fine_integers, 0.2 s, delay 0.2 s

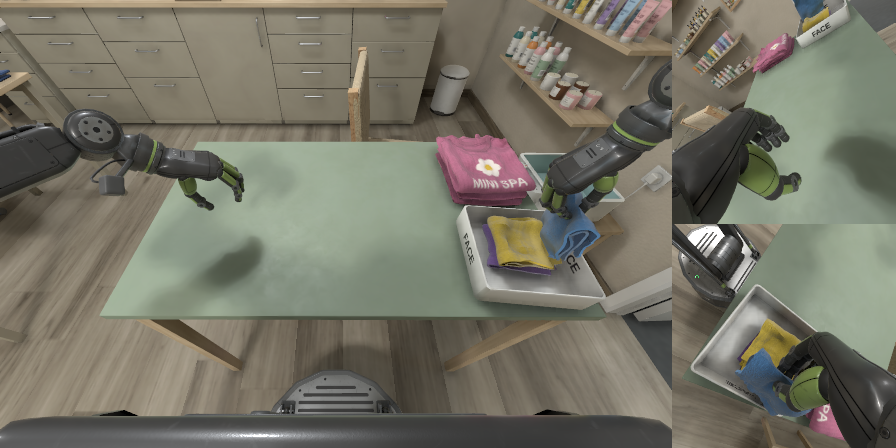R 409 -445 164, -6 -49 -87, 9 87 -49, 7, tips 16 38 123, 21 60 125, 4 61 125, -13 57 122, -27 57 110. L 479 244 117, 5 -13 -99, -36 92 -14, 46, tips 15 -17 124, 21 -77 125, 4 -78 126, -13 -78 122, -28 -80 109. Base. Head 0 52. Camera 97 -1 522, 62 0 -79, 0 -100 0
40935,-44480,16436,-1605,-30031,7874,689,1573,3849,12299,2092,5955,12473,440,6122,12479,-1265,5684,12229,-2724,5708,10961,47914,24422,11676,-5771,30553,-2141,4599,1462,-1660,12397,2113,-7746,12539,414,-7771,12551,-1253,-7806,12175,-2758,-7978,10946,0,0,0,-15,9062

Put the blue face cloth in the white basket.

41004,-43563,15835,-1632,-30191,7484,0,1757,5803,11429,2048,4767,12064,408,5497,12236,-1228,5527,12115,-2718,5703,10962,47912,24414,11678,-5770,30555,-2163,4615,1474,-1636,12398,2109,-7746,12540,418,-7758,12547,-1250,-7825,12177,-2741,-7963,10944,1,1,0,-19,9062
